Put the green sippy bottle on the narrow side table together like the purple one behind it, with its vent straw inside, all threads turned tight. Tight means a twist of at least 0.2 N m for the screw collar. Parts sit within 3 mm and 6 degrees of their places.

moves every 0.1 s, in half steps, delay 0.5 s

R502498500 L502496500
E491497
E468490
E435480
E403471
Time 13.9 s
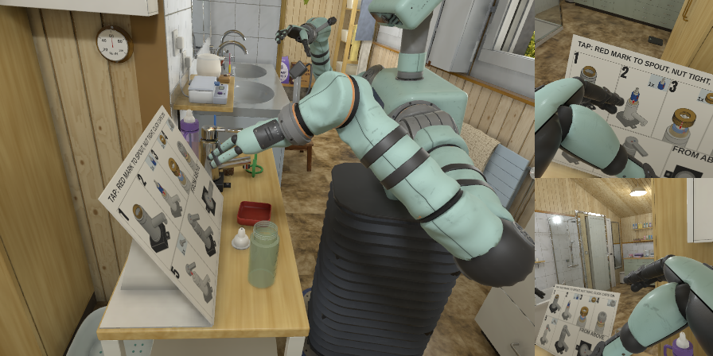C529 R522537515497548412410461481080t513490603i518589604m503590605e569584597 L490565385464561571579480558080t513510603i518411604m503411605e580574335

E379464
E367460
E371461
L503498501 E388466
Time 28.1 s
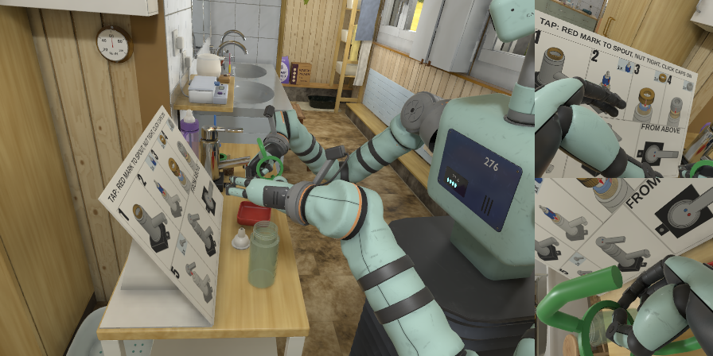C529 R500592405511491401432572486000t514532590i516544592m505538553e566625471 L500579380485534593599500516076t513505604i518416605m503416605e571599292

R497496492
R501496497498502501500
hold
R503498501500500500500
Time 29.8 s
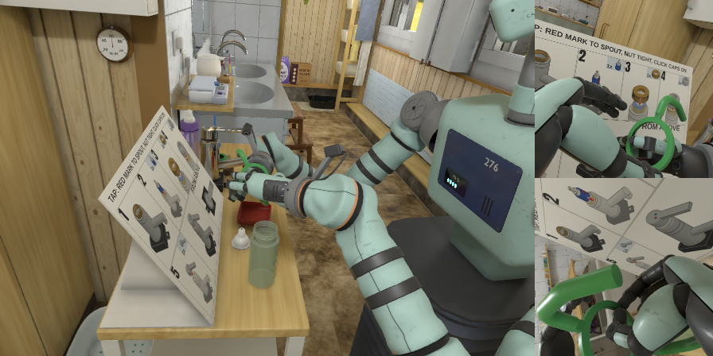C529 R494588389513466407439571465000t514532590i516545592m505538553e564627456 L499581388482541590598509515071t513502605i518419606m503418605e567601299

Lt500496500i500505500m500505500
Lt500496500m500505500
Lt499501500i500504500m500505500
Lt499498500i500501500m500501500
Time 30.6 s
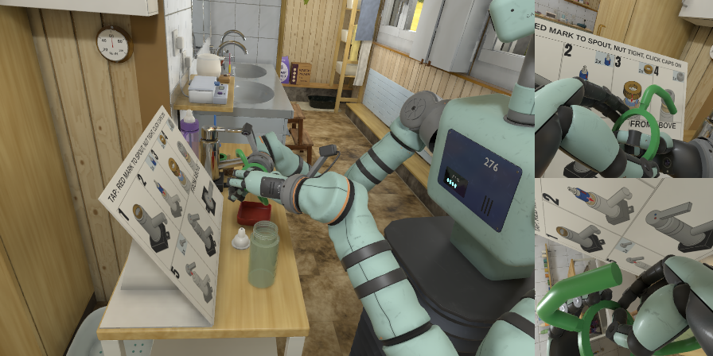C529 R494588389513466407439571465000t514532590i516545592m505538553e564627456 L498583392482541589598510515056t513496605i518427605m504428605e566603302

Rt501504498i501496497
Rt500501499i500498499
Rt500499500i500501500
R503498501501498497500t500499500i500501500
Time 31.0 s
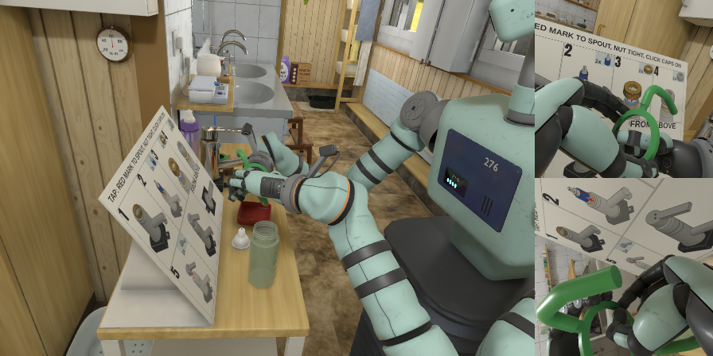C529 R494588389513466407439571465000t514532590i516545592m505538553e564627456 L499583392482541589598510515055t513495605i518428605m503428605e566603302

Rt500498500i500502500
R502498506500500500500t500498500i500502500
R501502513t500494501i499507500m500500501
R500508529499502503500t500493501i499509500m500499505
R496512545t500495500m500499506 L503494501497500499500
R492518562506502506500m500499506e507500529 L503488498489504502500
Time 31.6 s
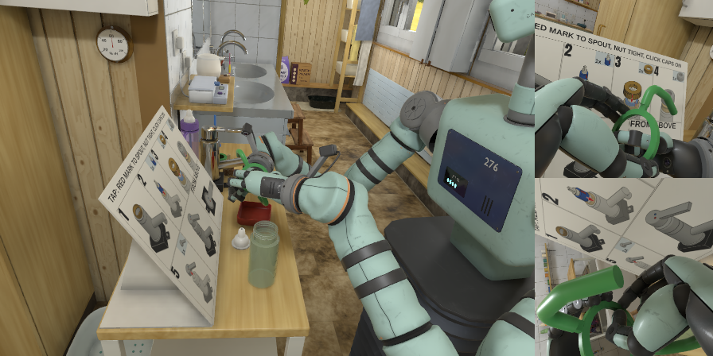C529 R494588389514466407440572465000t514530591i516546592m505538553e563627457 L499583392482541589598510515054t513495605i518428605m503428606e566603302

R491520570514504510500m500500505e505496537 L503480493482510505500
R490514569528508518500e499488546 L505468485468516509500
R489508564541512526500e495482548 L508458478454524510500
R490498554552516533500e492478546 L508456468444534513500
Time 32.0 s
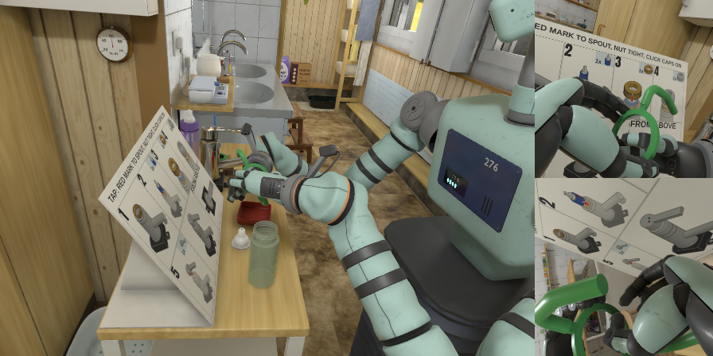C529 R494590394513466407439571465008t514524591i515554592m505537556e565627461 L498583392482541589598510515054t513495605i518428605m503428606e566602302

R488490548561520539500e486476540 L511458462435540514500
R485484543565520541500e482476535 L514472460433542515500
R486482540566520543500e482476528 L514490462432542513500
R485482536562520541500e484480520 L514510470436540511500
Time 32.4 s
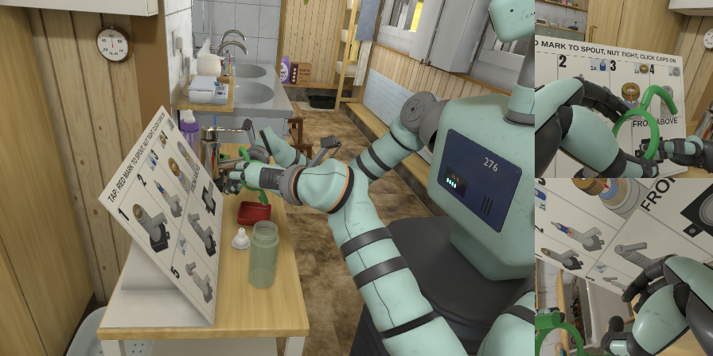C529 R491595409512482402430568479010t514523591i515556592m505536562e565625470 L499579389488557581599516503054t513495605i518428605m503428606e561587296

R486482533558518539500e487484513 L514524481442536509500
R490486525548516531500 L511528491454530506500
R495490518536512522500 L509526496466522503500
R497492509520506513500 L506518498479512501500
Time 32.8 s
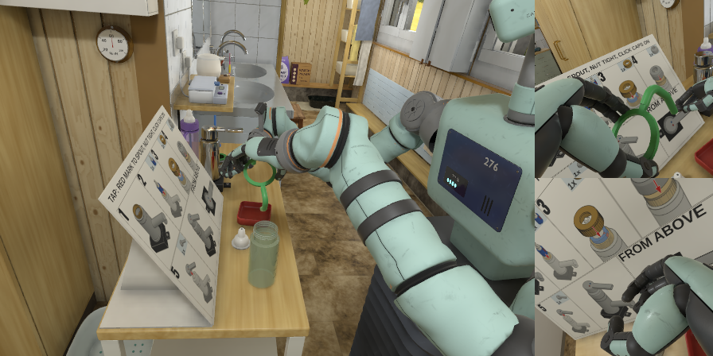C529 R487595420495530405412544518010t514523591i515556592m505536562e562620479 L502574380500589546592519465054t513495605i518428605m503428606e558564292

R499494503509502506500 L504508500489506502500
R503496501504502502500 L504502500
hold
L502498499500500500500
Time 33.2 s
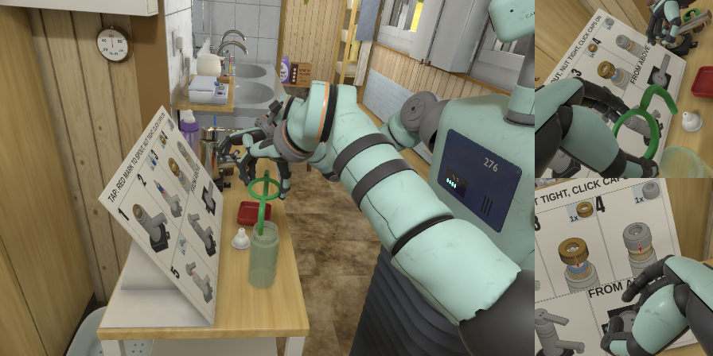C529 R483593427471560426409507541010t514523591i515556592m505536562e561617482 L504580376501600507578504438054t513495605i518428605m503428606e555558296

hold
hold
Rt501498503i499503504m500500504
Rt501489511i499513512m499501518
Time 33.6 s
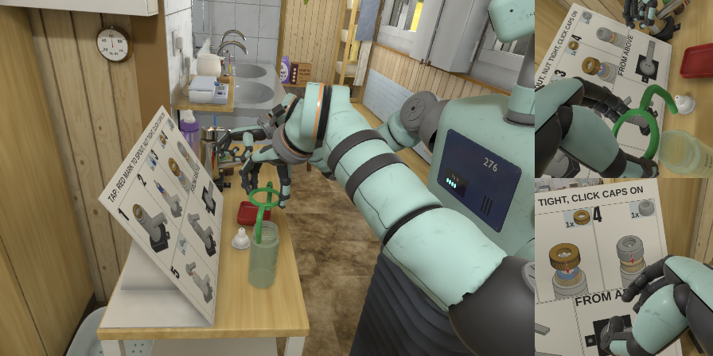C529 R482593429467564431410500543010t514523591i515556592m505536562e560617482 L504582375501600500576499435054t513495605i518428605m503428606e555558297

Rt500479514i501525513m498519536
Rt499472510i502526508m498547538
Rt499476503i504519501m499546525
Rt499486499m500533508
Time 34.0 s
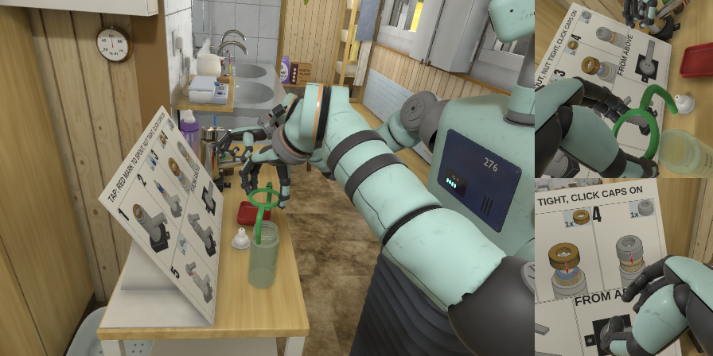C529 R482593429467564431410500543011t514523591i514557593m505536563e560617482 L504582375501600500576499435054t513495605i518428605m503428606e555558297

Rt499494498m500517500
Ri501501500
hold
L506498501500502500500
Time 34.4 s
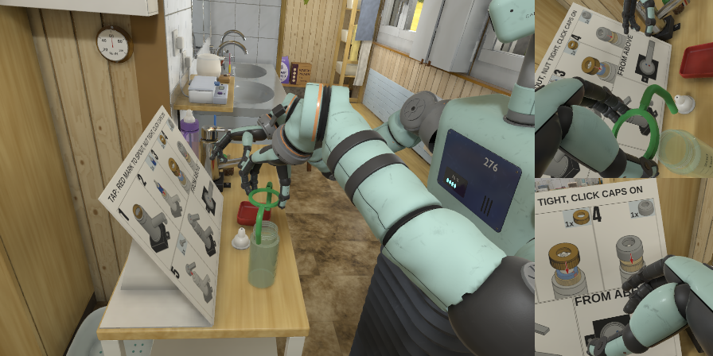C529 R482593429467564431410500543071t514496605i516586605m503573605e560617482 L504582375501600500576499435054t513495605i518428605m503428606e555558297

L508502502498504501500
Rt501499500 L509516503499506503500
Rt500499500 L510530505501506502500e500534500
L508542502500504500500e501542502
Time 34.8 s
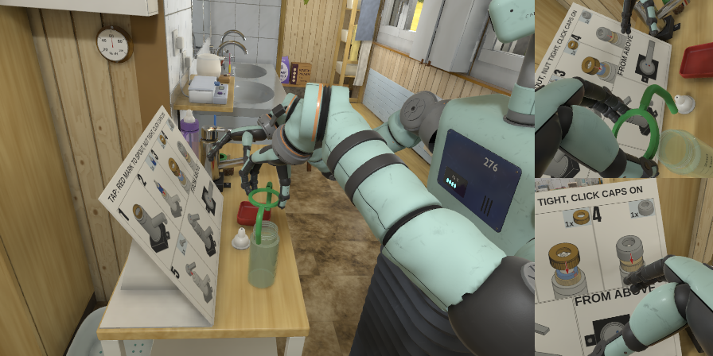C529 R482593429467564431410500543080t513490603i518589604m503589606e560617482 L504582375501600500576499435054t513495605i518428605m503428606e555558297

L504548500e503540501
L503536501e503530501
L503520501e502516499
hold
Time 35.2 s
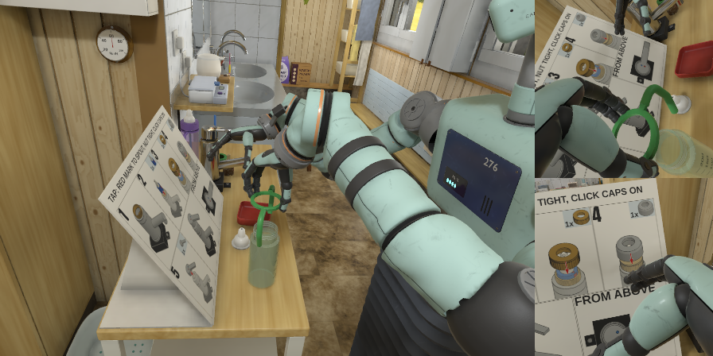C529 R482593429467564431410500543080t513489603i518589604m503589606e560617482 L506586376500600499573500432054t513495605i518428605m503428606e555562297

hold
hold
hold
L503498498501502502500
